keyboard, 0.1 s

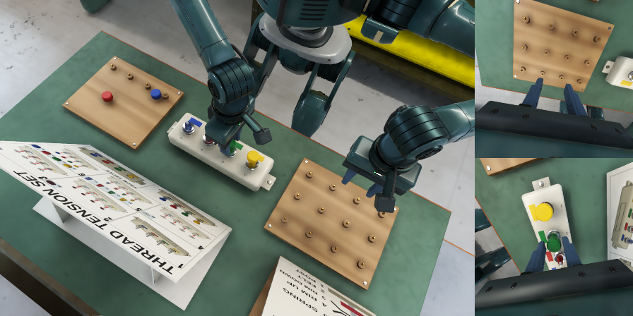R 1 609 333, 0 100 0, -55 0 -84, 33. L 261 577 223, 0 100 1, -85 0 52, 42. Base. Camera 706, 2 90 44, 100 -3 0

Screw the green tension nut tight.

R> q11
